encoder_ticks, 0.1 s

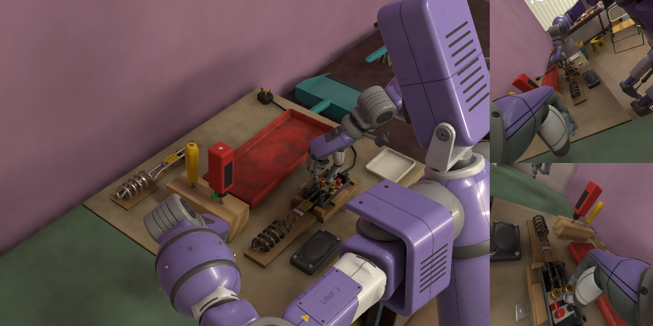R joints 112 51 -88 128 68 -55 26, 434 -49 905, -1 1 -100, 57 82 0, 4, tips 15 34 125, 15 62 126, 6 44 74, -10 40 66. L joints 109 106 -73 119 126 -73 -59, 329 359 982, 0 0 -100, -36 93 0, 0, tips 21 -44 80, 17 -46 124, 6 -44 75, -10 -40 66. Torso joints 375. Base. Camera -335 856 1926, 58 -50 -64, -64 -77 2
3322,2630,1045,3499,2823,1420,2345,4,15,34,125,15,62,126,6,44,74,-10,40,66,3289,3255,1212,3401,3487,1218,1376,0,21,-44,80,17,-46,124,6,-44,75,-10,-40,66,375,0,0,2048

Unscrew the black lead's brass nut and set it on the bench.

3325,2630,1044,3464,2918,1449,2186,0,16,44,122,17,47,122,6,44,71,-10,40,64,3290,3255,1212,3401,3486,1218,1376,0,21,-44,80,17,-47,125,6,-44,75,-10,-40,67,375,0,0,2048
